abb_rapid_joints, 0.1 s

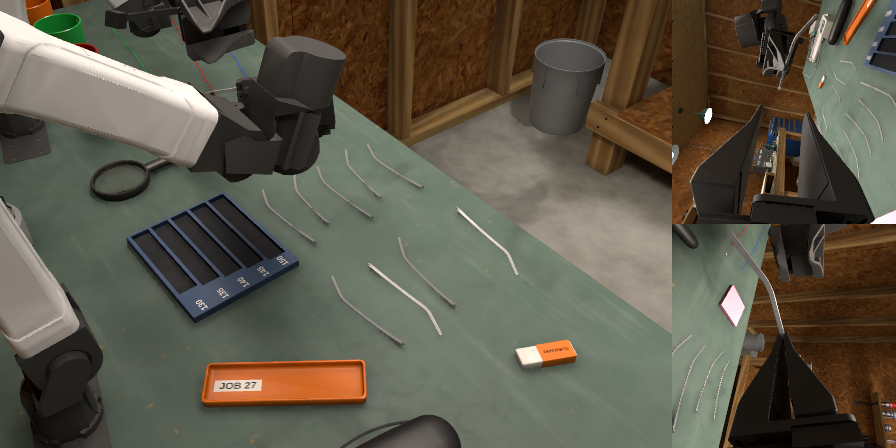R joints 10 -7 136 -16 30 66, 348 -78 994, 31 93 -20, 0 21 98, 3. L joints 11 10 143 -71 19 98, 336 67 989, 13 -99 4, 0 -4 -100, 40. Camera 168 -777 1402, 28 70 -66, 92 -40 -3
T_ROB_R: MoveAbsJ [10.2,-7.5,136.4,-15.9,30.4,66.0], vmax, fine, tool0;
T_ROB_R: g_MoveTo 2.9;
T_ROB_L: MoveAbsJ [11.1,10.5,143.3,-71.4,18.7,97.8], vmax, fine, tool0;
T_ROB_L: g_MoveTo 39.7;

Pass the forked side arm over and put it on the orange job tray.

T_ROB_R: MoveAbsJ [6.5,-12.1,135.2,0.3,33.7,57.6], vmax, fine, tool0;
T_ROB_R: g_MoveTo 0.0;
T_ROB_L: MoveAbsJ [9.3,10.5,143.6,-73.6,16.0,99.2], vmax, fine, tool0;
